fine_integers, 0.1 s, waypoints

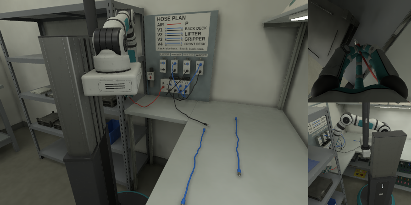R 12 646 55, -33 41 -85, 53 -66 -53, 12, tips 0 -13 147, 13 -4 147, 9 11 148, -10 11 148, -13 -4 147. Base. Camera 224 -713 530, 1 93 -37, 100 -2 -2
1188,64638,5510,-24587,-8649,2487,1200,0,-1278,14710,1258,-388,14698,878,1126,14774,-1020,1091,14756,-1280,-411,14666,0,0,0

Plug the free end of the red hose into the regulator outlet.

1918,64261,6835,-24555,-8806,2540,0,0,-1241,14700,1197,-395,14733,416,915,14569,-371,992,14559,-1275,-394,14655,-5,-8,-1
